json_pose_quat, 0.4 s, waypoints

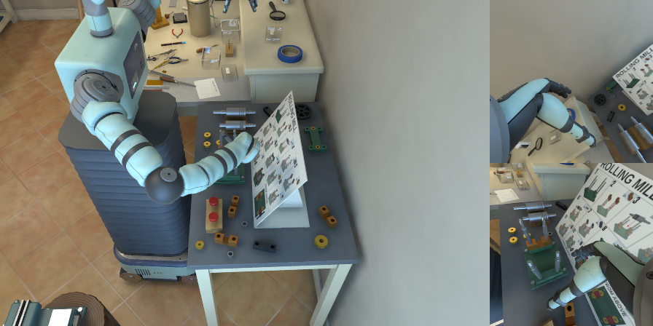R 401 -137 158, -52 13 -84, 67 67 -31, 81, tips 12 -10 103, 18 90 104, 3 89 106. L 395 231 515, 0 0 -100, -98 -18 0, 81, tips 13 10 103, 18 -89 104, 3 -90 105. Base. Camera 469 -977 1113, -3 66 -75, 100 5 0
{"right": {"position": [0.401, -0.137, 0.158], "rotation": [0.275, -0.402, -0.872, 0.052], "gripper": 0.081, "thumb": [0.012, -0.010, 0.103], "index": [0.018, 0.090, 0.104], "middle": [0.003, 0.089, 0.106]}, "left": {"position": [0.395, 0.231, 0.515], "rotation": [0.001, -0.767, 0.642, 0.000], "gripper": 0.081, "thumb": [0.013, 0.010, 0.103], "index": [0.018, -0.089, 0.104], "middle": [0.003, -0.090, 0.105]}, "base": [0.000, 0.000, 0.000]}

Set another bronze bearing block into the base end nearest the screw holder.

{"right": {"position": [0.399, -0.210, 0.087], "rotation": [0.263, -0.164, -0.951, 0.002], "gripper": 0.080, "thumb": [0.012, -0.010, 0.104]}, "left": {"position": [0.395, 0.230, 0.515]}}
